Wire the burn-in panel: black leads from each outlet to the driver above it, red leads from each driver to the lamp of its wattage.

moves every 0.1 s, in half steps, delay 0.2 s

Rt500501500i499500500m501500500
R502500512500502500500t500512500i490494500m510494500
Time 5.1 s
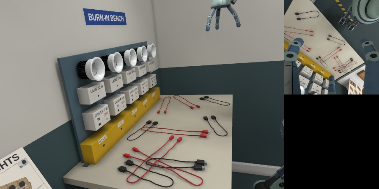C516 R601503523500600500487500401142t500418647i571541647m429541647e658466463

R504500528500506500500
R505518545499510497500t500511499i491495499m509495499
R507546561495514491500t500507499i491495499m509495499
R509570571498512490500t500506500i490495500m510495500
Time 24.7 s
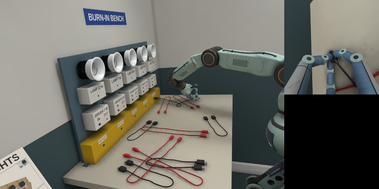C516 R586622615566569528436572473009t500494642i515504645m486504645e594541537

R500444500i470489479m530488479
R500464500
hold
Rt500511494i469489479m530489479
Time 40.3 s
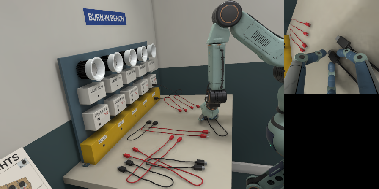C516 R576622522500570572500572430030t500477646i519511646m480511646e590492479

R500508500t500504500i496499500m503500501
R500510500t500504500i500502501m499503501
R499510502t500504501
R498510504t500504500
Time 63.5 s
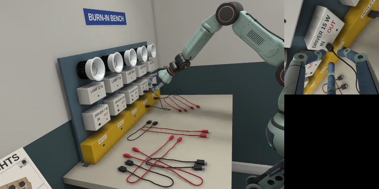C516 R510581570426560531555580477034t500475646i521512646m478512646e606488505

hold
hold
hold
B500504500
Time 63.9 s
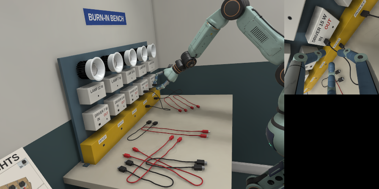C516 R517580567426560531555580477034t500475646i521512646m478513646e609484503

B501510500
B502518500
B503524500
B504529501
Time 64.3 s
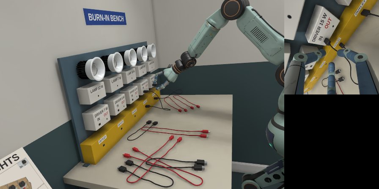C516 R516580566426560531556580477034t500475646i521512646m478513646e609484501

B504531501
B504532500
B504532500
B504530500
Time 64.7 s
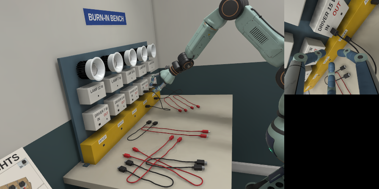C516 R509580555426560531556580477034t500475646i521512646m478513646e602484491

B504525500
B503519500
B502513500
hold
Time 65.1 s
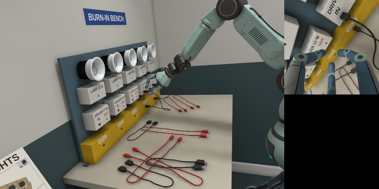C516 R502580543426560531556580477034t500475646i521512646m478513646e595484479

hold
hold
hold
hold
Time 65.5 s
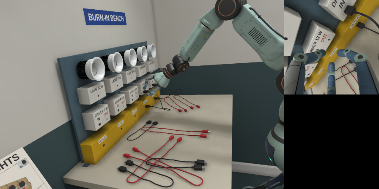C516 R500580540426560531556580477034t500475646i521512646m478513646e594484476

hold
hold
R515496489497506497500i501501500
R527494477492512492500
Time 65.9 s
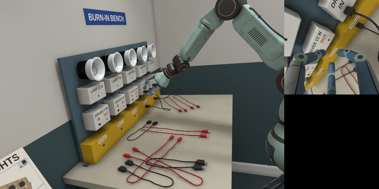C516 R501580541426560531556580477034t500475646i521512646m478513646e594484477

R521500470488524488500
R510510472483538484500
R496520472482550481500
R489526474484556480500
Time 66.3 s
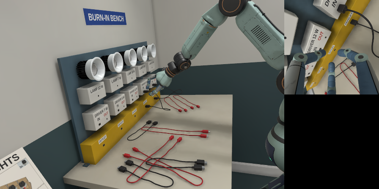C516 R505579537433565535557576467035t500475646i522513646m478513646e596481472

R486530472488560482500
R482530475493562486500
R481532479497564488500
R478536480500566489500
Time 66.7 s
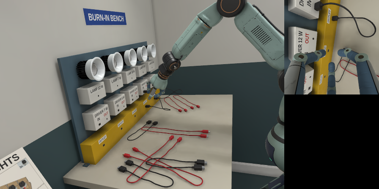C516 R504584532455576547548565441035t500475646i522513646m478513646e590483467

R478538480503566493500
R480540481507564494500
R480542481510562496500
R479546482513562499500
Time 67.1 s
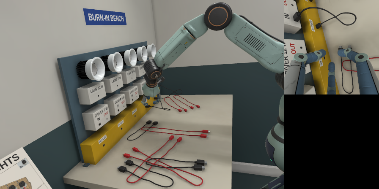C516 R501591528488579560519561423035t500475646i522513646m478513646e574495466

R482546486514556502500
R486546487514546502500
R489548491511534500500
R492546494508524501500
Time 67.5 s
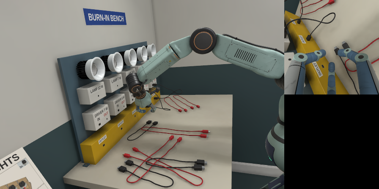C516 R497601524522574564480568429035t500475646i522513646m478513646e559516465

R494536498504512500500
R498524499
R500512500500500500500
hold
